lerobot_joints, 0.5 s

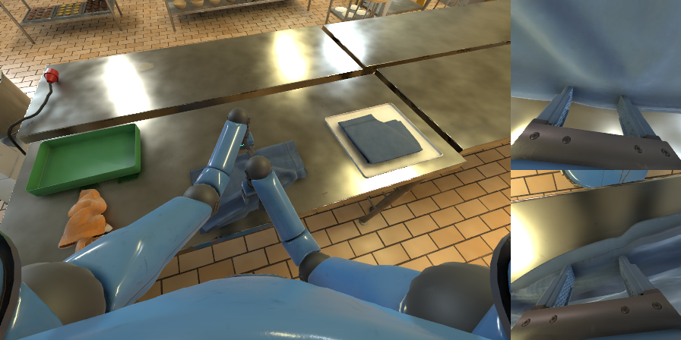R joints -31 10 104 -1 -110 10, 443 -3 18, 7 2 -100, -35 94 0, 74. L joints -16 39 59 -1 -96 33, 641 61 19, 4 1 -100, -30 95 0, 74. Torso joints 731. Base. Head 0 57. Camera 98 0 744, 54 0 -84, 0 -100 0
{"right_j1.pos": -30.8, "right_j2.pos": 10.4, "right_j3.pos": 103.6, "right_j4.pos": -1.0, "right_j5.pos": -110.2, "right_j6.pos": 10.0, "right_grip.pos": 79, "left_j1.pos": -16.0, "left_j2.pos": 38.7, "left_j3.pos": 59.1, "left_j4.pos": -1.4, "left_j5.pos": -95.9, "left_j6.pos": 33.3, "left_grip.pos": 79, "t1.pos": 731.2, "forward.pos": 0.0, "left.pos": 0.0, "turn_left.pos": 0.0, "pan.pos": 0.1, "tilt.pos": 57.2}

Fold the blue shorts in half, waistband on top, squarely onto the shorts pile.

{"right_j1.pos": -31.1, "right_j2.pos": 9.3, "right_j3.pos": 104.8, "right_j4.pos": -1.0, "right_j5.pos": -110.5, "right_j6.pos": 10.2, "right_grip.pos": 79, "left_j1.pos": -15.9, "left_j2.pos": 38.8, "left_j3.pos": 58.4, "left_j4.pos": -1.2, "left_j5.pos": -95.4, "left_j6.pos": 33.1, "left_grip.pos": 79, "t1.pos": 730.8, "forward.pos": 0.0, "left.pos": 0.0, "turn_left.pos": 0.0, "pan.pos": 0.0, "tilt.pos": 57.2}
